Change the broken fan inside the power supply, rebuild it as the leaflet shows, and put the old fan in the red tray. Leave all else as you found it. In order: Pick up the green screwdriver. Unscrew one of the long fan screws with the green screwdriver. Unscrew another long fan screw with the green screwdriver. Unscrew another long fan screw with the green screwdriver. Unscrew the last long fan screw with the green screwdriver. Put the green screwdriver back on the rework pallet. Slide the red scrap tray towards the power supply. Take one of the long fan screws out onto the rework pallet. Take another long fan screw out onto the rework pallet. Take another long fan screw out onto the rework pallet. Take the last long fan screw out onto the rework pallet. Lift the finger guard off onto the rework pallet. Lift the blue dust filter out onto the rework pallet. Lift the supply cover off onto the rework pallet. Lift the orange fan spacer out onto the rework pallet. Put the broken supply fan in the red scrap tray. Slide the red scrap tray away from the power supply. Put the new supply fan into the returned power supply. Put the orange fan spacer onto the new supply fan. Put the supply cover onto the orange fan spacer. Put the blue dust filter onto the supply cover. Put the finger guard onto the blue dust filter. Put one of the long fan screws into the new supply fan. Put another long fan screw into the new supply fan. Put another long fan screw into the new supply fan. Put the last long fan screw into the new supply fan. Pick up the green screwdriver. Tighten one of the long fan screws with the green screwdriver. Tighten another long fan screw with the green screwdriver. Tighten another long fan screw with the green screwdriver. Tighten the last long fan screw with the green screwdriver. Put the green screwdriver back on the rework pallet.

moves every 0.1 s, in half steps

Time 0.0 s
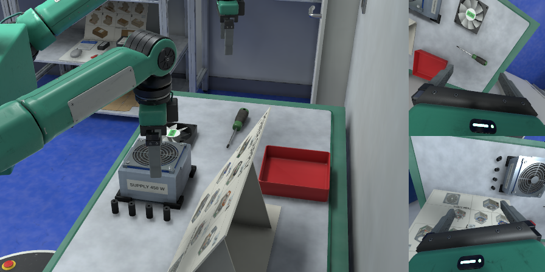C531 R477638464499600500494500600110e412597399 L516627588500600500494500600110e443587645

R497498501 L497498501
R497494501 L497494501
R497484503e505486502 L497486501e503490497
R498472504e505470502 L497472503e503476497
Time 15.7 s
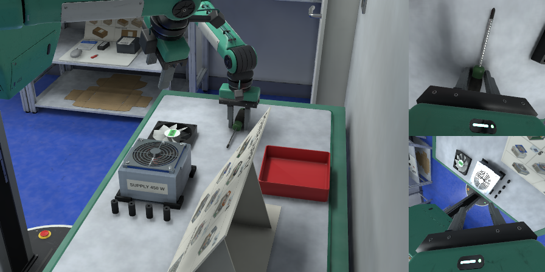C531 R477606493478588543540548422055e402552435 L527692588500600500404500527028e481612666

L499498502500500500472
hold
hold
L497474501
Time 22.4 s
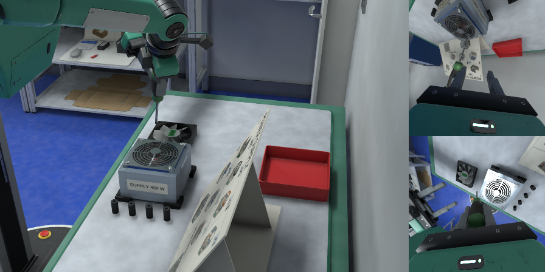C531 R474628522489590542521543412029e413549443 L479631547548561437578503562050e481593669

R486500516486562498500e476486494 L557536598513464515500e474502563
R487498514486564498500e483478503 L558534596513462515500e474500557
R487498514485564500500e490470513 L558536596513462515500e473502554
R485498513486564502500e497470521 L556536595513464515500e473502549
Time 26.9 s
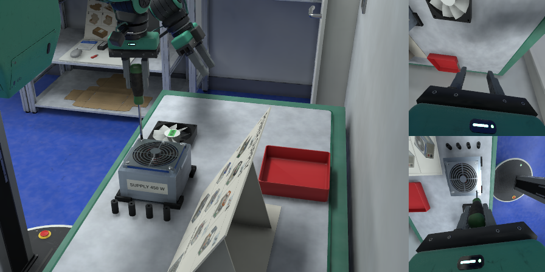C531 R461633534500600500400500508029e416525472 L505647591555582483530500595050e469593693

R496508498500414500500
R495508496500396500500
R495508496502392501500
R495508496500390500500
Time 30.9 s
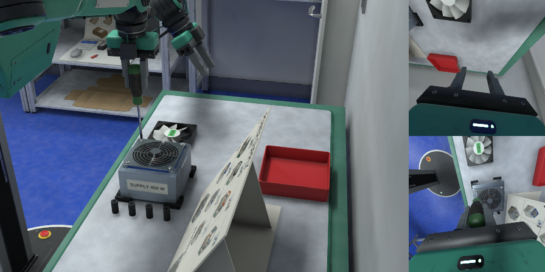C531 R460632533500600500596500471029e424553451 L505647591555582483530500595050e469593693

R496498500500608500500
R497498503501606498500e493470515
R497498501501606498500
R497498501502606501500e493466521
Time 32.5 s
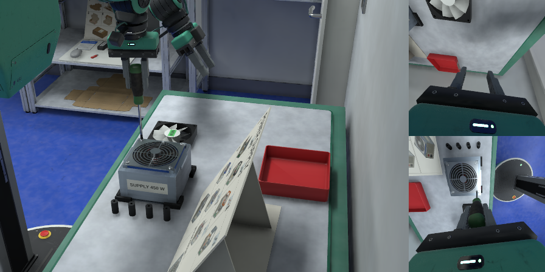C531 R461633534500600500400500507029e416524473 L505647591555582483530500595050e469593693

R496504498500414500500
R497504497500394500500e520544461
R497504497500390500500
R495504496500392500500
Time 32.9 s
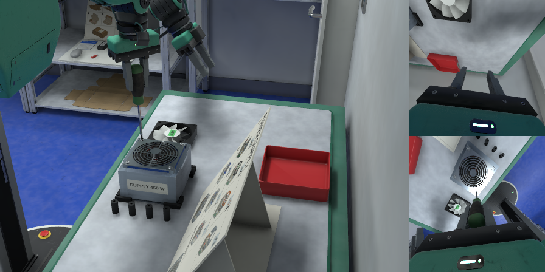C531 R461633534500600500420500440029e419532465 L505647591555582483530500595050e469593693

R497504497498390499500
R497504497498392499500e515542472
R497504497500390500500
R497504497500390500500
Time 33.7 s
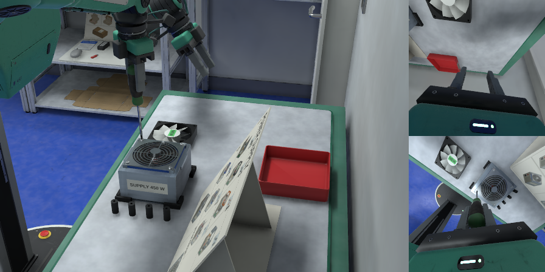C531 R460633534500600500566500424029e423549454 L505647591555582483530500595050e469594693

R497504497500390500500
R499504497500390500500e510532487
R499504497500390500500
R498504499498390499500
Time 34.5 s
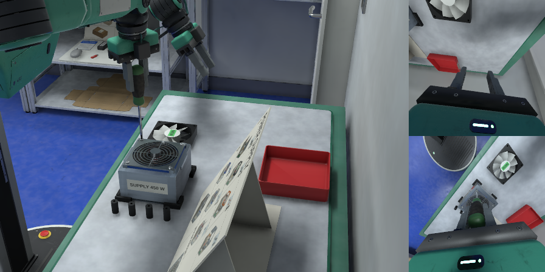C531 R461633533500600500570500571029e426561449 L505647591555582483530500595050e469593693

R498504499498392499500
R500504500498390499500e508524497
R500504500498398499500
R500504500500438500500
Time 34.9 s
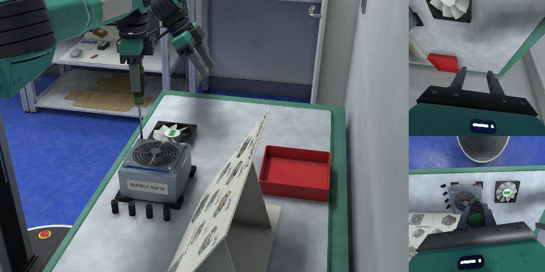C531 R461633534500600500498500600029e428565448 L505647591555582483530500595050e469594693

R499504497500476500500
hold
hold
R498496499
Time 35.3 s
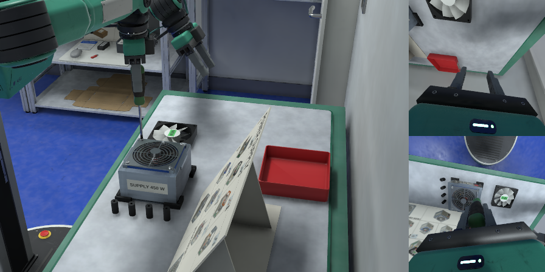C531 R461633534500600500488500599029e428566448 L505647591555582483530500595050e469594693

R498490499500508500500
R498490499500546500500e497484503
R496494498501584498500e495476506
R496496498501602498500
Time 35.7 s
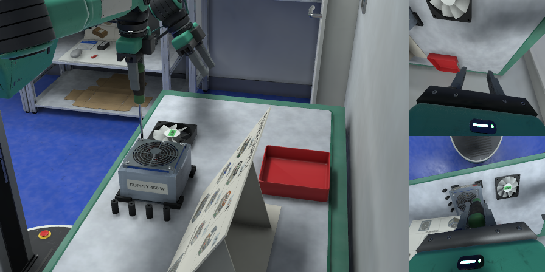C531 R461632533500600500531500595029e427563448 L505647591555582483530500595050e469593693

R496498498500606500500
R496500498502608501500e495478506
R496498498502608501500
R496496498501608498500
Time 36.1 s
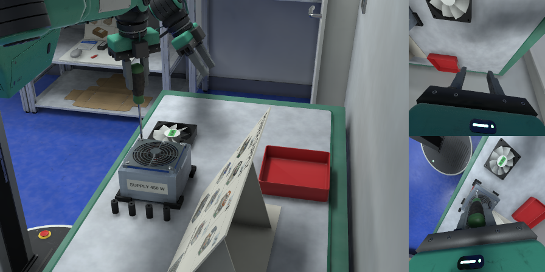C531 R461632533500600500591500541029e425558449 L505647591555582483530500595050e469593693

R496498498501608498500e493474510
R496498498502606501500
R496498500502606501500e492472512
R496498500500608500500
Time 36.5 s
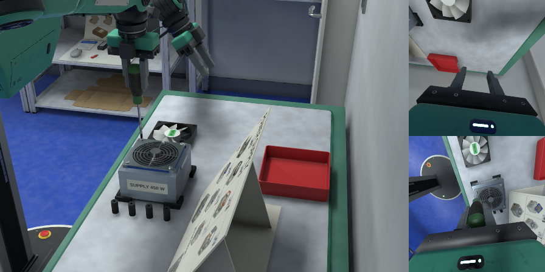C531 R461632533500600500592500461029e424552451 L505647591555582483530500595050e469593693

R496498500500608500500
R495498502501606498500e493470516
R496498500501608498500
R497498501500606500500e493466521
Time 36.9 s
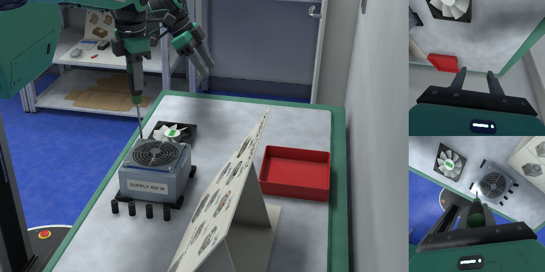C531 R460632533501600500545500410029e422545455 L505647591555582483530500595050e469594693

R497498501502608501500
R499498502502606501500e492466523
R497498501500606500500
R497498501500606500500
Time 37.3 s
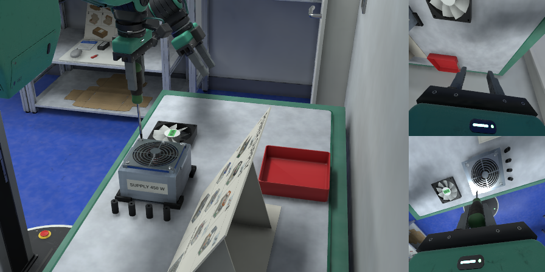C531 R460632534500600500455500411029e419537460 L505647591555582483530500595050e469593693

R497498501500606500500e490462533
R500498500500606500500
R500498500500606500500
R498498499501608498500
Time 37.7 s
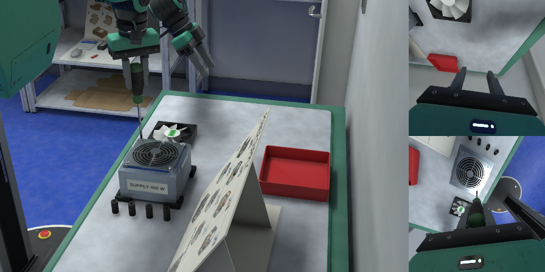C531 R461632534500600500404500471029e417528468 L505647591555582483530500595050e469593693

R498498499501600498500e487460544
R498502499500562500500
R498508499500512500500
R498508499500458500500
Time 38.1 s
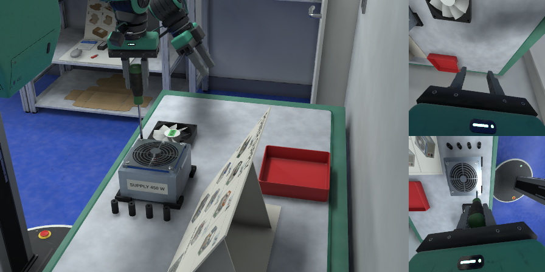C531 R461633534501600500400501502029e415523474 L505647591555582483530500595050e469593693

R497504497500414500500
R497504497500394500500
R497504497500392500500
R497504497500392500500
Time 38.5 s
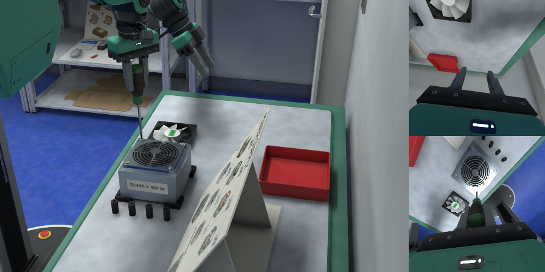C531 R461633534500600500427500431029e418531465 L505647591555582483530500595050e469593693

R497504497500392500500e515544467
R496504498500390500500
R496504498500390500500
R497504497500390500500e514542473
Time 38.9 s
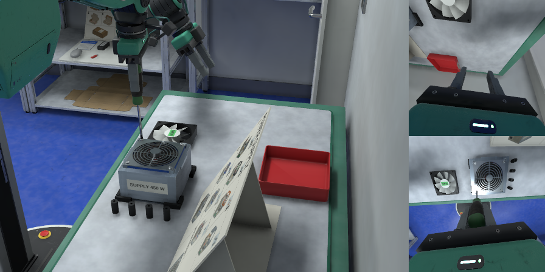C531 R461633534500600500500500400029e421540459 L505647591555582483530500595050e469594693

R497504497500390500500
R497504497500390500500
R497504497498390499500e513538482
R497504497498392499500
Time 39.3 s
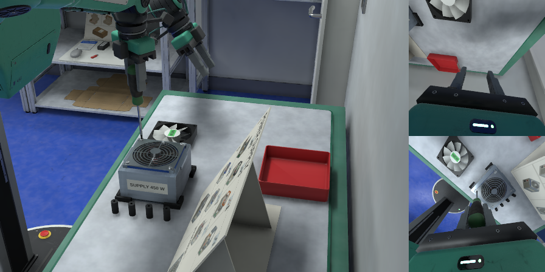C531 R460633534500600500573500432029e423548454 L505647591555582483530500595050e469593693

R499504497498390499500e511534485
R499504497500390500500
R499504497500392500500e510534487
R498504499498392499500
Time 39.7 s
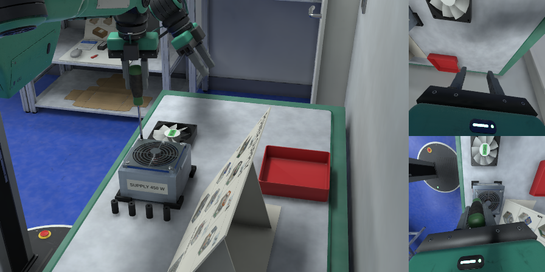C531 R461633533500600500600500507029e425554451 L505647591555582483530500595050e469593693

R498504499498390499500
R499504497498392499500e509530491
R499504497500392500500
R499504497500392500500e506528492
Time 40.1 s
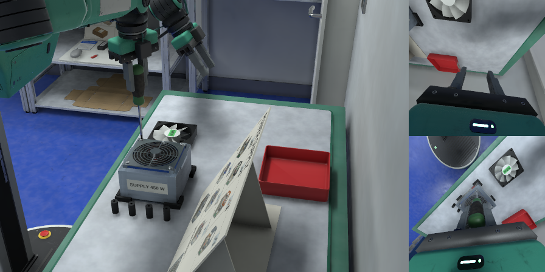C531 R461633533500600500563500578029e426560449 L505647591555582483530500595050e469593693

R498504499498392499500
R500504500498390499500
R500504500498398499500e508524497
R498504499500436500500
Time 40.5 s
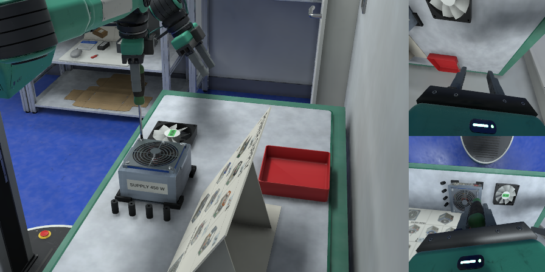C531 R461633534500600500498500600029e428565448 L505647591555582483530500595050e469594693

R498504499
hold
hold
R498496499
R498490499501506498500
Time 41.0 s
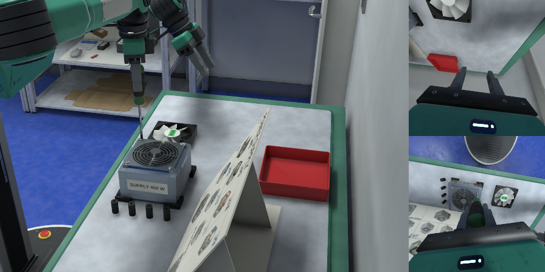C531 R461633534500600500489500599029e428565448 L505647591555582483530500595050e469594693

R498490499501544498500
R496494498500584500500e496480505
R496498498502604501500
R498498499502606501500e495476506
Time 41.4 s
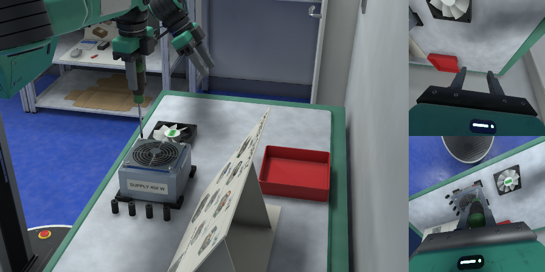C531 R461632534500600500541500591029e426562449 L505647591555582483530500595050e469594693

R497498497500608500500
R496496498500608500500
R496498500503606499500e492476507
R496498498501608498500
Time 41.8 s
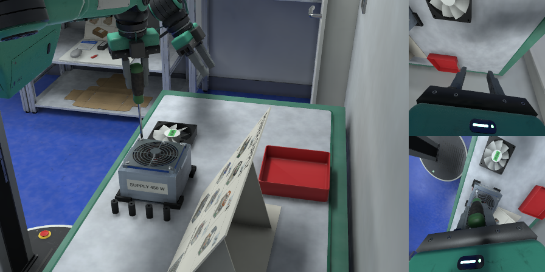C531 R461632533500600500595500532029e425556450 L505647591555582483530500595050e469593693

R496498498500608500500
R496498500502606501500e494472513
R496498500503606499500
R496498500501606498500
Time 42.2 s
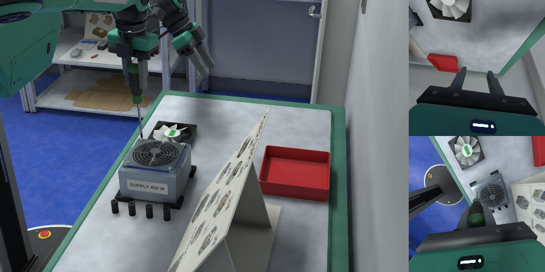C531 R460632533500600500583500444029e423549452 L505647591555582483530500595050e469593693

R496498500500608500500e494468519
R497498501502608501500
R497498501500608500500e492466523
R497498501500608500500
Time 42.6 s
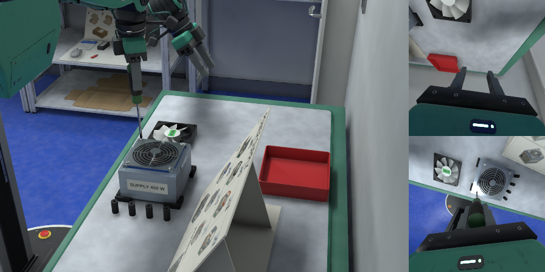C531 R460632533500600500515500401029e421542457 L505647591555582483530500595050e469593693

R497498501500606500500e490464526
R497498501500606500500
R497498501500608500500
R498498499502608501500e490462533
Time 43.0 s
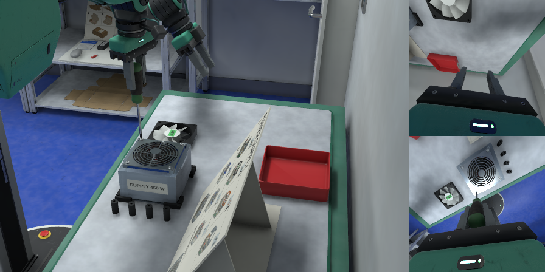C531 R460632534500600500438500422029e419534463 L505647591555582483530500595050e469594693

R500498500501608498500
R500498500501606498500
R498498499500606500500
R498498499502598501500
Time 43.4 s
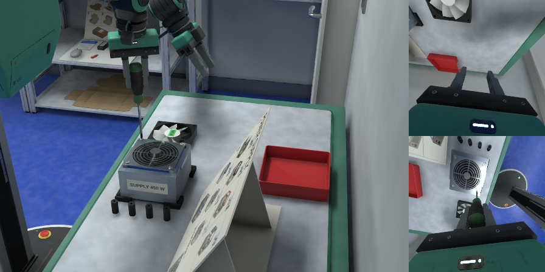C531 R461632534500600500402500482029e415524472 L505647591555582483530500595050e469593693

R498504499500562500500
R496508498500514500500
R496506498500456500500
R496504498500414500500
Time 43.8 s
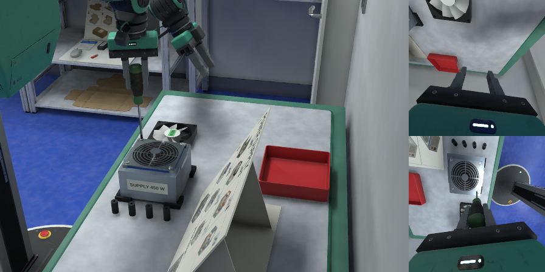C531 R461633534501600499401501486029e415523474 L505647591555582483530500595050e469593693

R497504497500396500500
R497504497500392500500
R497504497500390500500e520546461
R497504497500390500500
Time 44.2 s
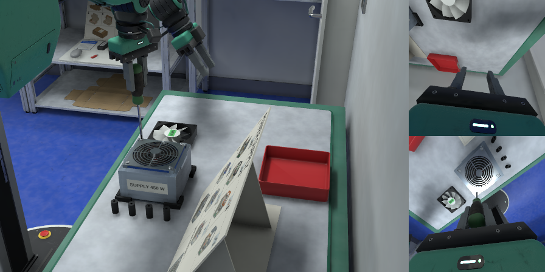C531 R461633534500600500434500424029e419532464 L505647591555582483530500595050e469593693

R496504498500390500500
R496504498500390500500
R497504497500390500500e513542475
R497504497500390500500
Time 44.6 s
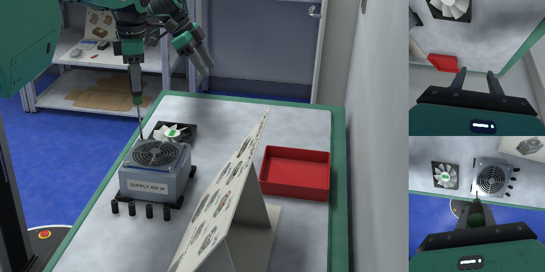C531 R461633534500600500521500402029e421541458 L505647591555582483530500595050e469593693

R496504498500390500500
R496504498498392499500e513538482
R499504497500392500500
R499504497500390500500e512538483
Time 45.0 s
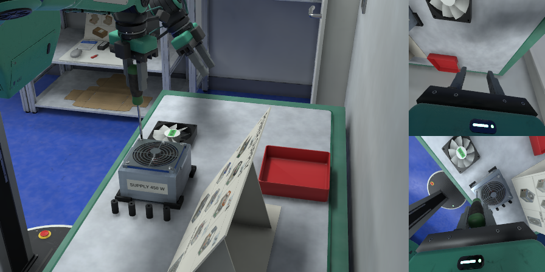C531 R461633534500600500586500448029e423549454 L505647591555582483530500595050e469594693

R499504497500390500500
R499504497498392499500
R499504497498390499500e509532489
R499504497500390500500
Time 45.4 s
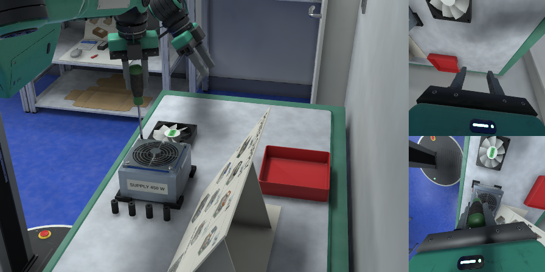C531 R461633534500600500596500527029e425555451 L505647591555582483530500595050e469593693

R498504499498390499500e509530491
R498504499498390499500
R498504499500390500500e508528493
R499504497500392500500
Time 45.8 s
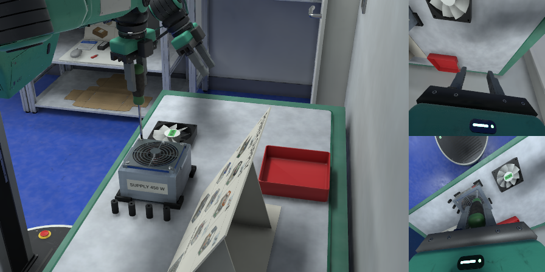C531 R461633534500600500555500584029e426560449 L505647591555582483530500595050e469593693

R498504499500390500500
R500504500500398500500e509528495
R500504500500436500500
R498504499
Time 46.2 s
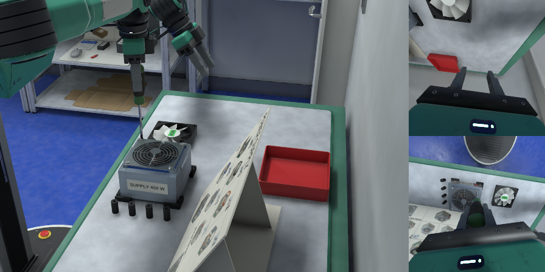C531 R461633534500600500490500599029e428565448 L505647591555582483530500595050e469593693

hold
hold
R498496499
R498490499501506498500
R498490499501544498500
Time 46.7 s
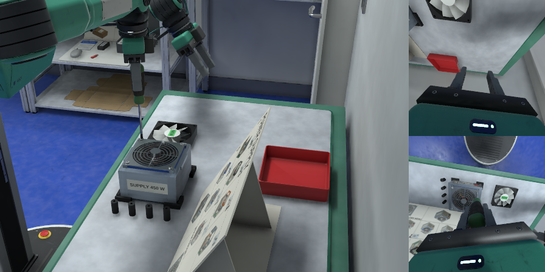C531 R461632534500600500489500599029e427564448 L505647591555582483530500595050e469593693

R498494499500586500500e496480505
R496498498502604501500
R496498498502606501500e493476506
R497498497500606500500
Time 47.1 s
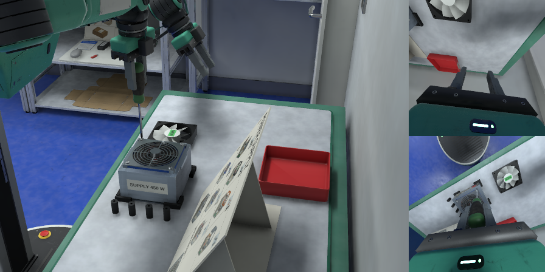C531 R461632534500600500559500581029e426559449 L505647591555582483530500595050e469593693

R498496499500606500500
R496498500503608499500e492474507
R496498498501608498500
R496498498500608500500
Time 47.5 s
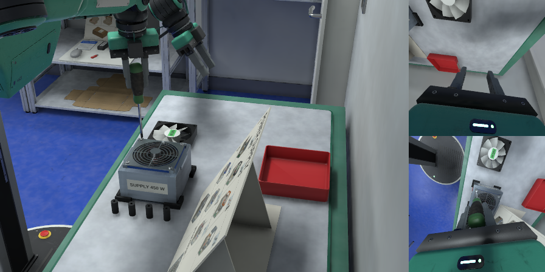C531 R461632533500600500598500522029e424553451 L505647591555582483530500595050e469593693

R496498500502606501500e494474513
R497498501503606499500
R497498501501606498500e493468516
R496498500500606500500
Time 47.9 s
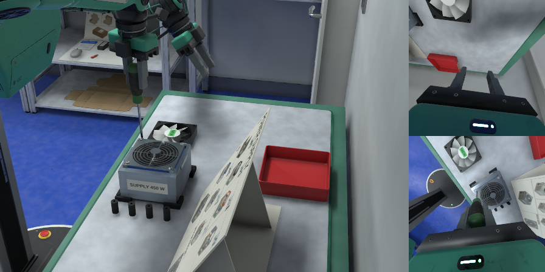C531 R461632533500600500583500444029e422547454 L505647591555582483530500595050e469593693

R496498500500606500500e491468520
R497498501502606501500
R497498501502608501500e491464525
R498498499500608500500
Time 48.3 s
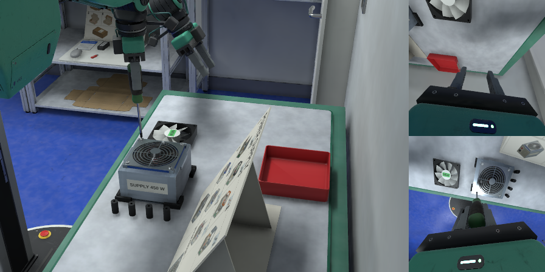C531 R460632534500600501505501400029e420539458 L505647591555582483530500595050e469593693

R497498501500606500500
R497498501500606500500
R498498499500608500500e488460536
R498498499500606500500
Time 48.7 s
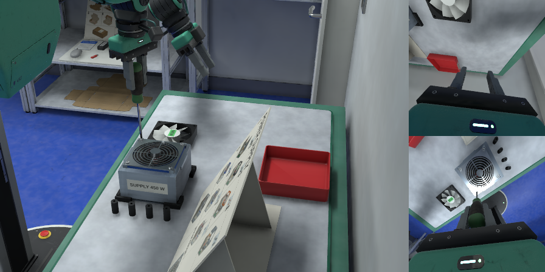C531 R461632534500600500438500421029e417530465 L505647591555582483530500595050e469593693

R498496499500606500500e494478524
R498496499500608500500
R498500499503600499500e493476530
R498504499501560498500
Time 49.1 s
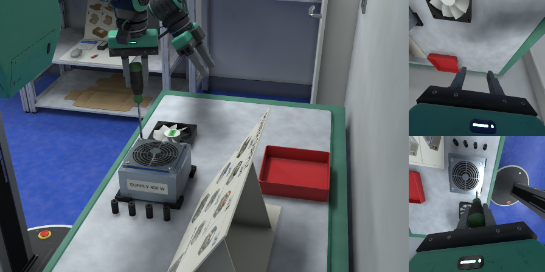C531 R461632534500600500400500500029e415524472 L505647591555582483530500595050e469593693

R498508499500512500500
R496508498500458500500
R496504498500414500500
R497504497500394500500
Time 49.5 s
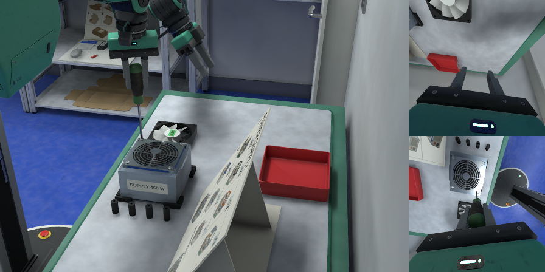C531 R461633534501600500403500476029e417527469 L505647591555582483530500595050e469593693

R497504497500390500500
R497504497500392500500
R496504498500390500500
R496504498500392500500e516542474
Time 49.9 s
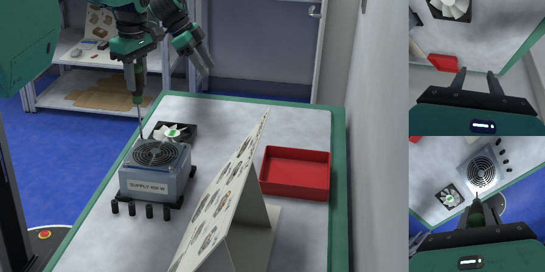C531 R461633534500600500452500413029e420537460 L505647591555582483530500595050e469593693

R496504498500392500500
R496504498500392500500
R497504497500390500500e513540477
R497504497500390500500
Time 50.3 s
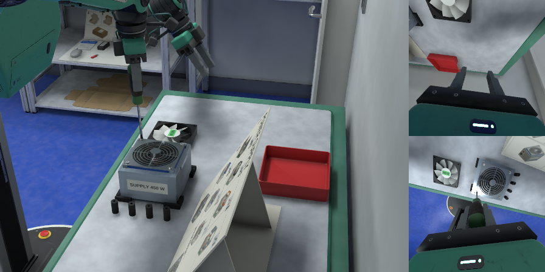C531 R461633534500600500521500402029e422545456 L505647591555582483530500595050e469593693

R497504497498392499500
R499504497498390499500e513538486
R499504497498392499500
R499504497498390499500e511534490
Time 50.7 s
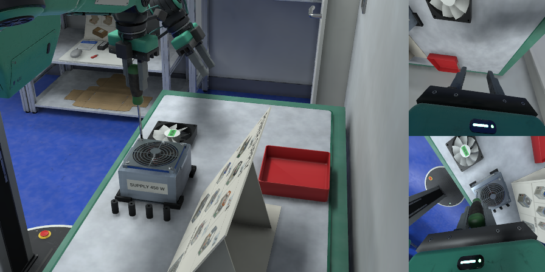C531 R461633534500600500586500448029e424552452 L505647591555582483530500595050e469593693

R499504497500390500500
R499504497500390500500e509532489
R498504499498392499500
R498504499498392499500
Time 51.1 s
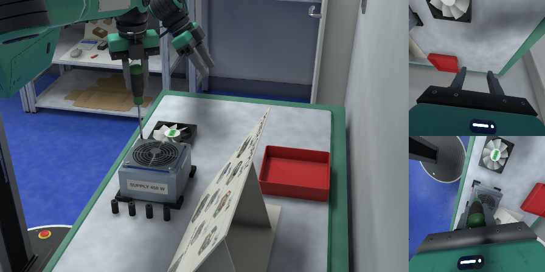C531 R461633534500600500596500528029e426558450 L505647591555582483530500595050e469593693

R499504497498392499500e506528492
R499504497500390500500
R499504497500392500500e507526494
R498504499498392499500
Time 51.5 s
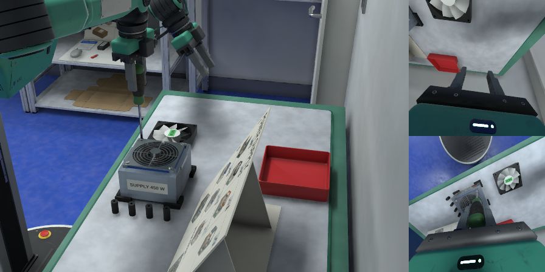C531 R461633534500600500545500589029e427563448 L505647591555582483530500595050e469593693

R498504499498398499500
R498504499500436500500
R499504497500476500500
hold
